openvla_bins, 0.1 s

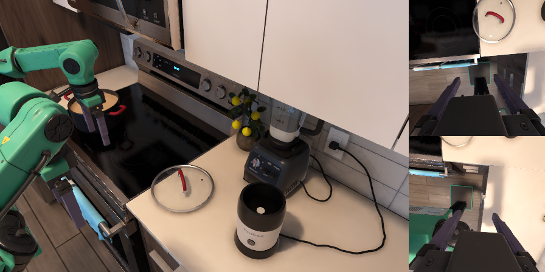R -261 140 564, 1 79 61, 69 44 -58, 74. L -313 -6 862, 1 79 61, 69 44 -58, 80. Camera 824, -1 -79 -61

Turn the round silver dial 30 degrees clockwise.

134 129 135 139 136 130 140 128 128 128 128 128 128 255
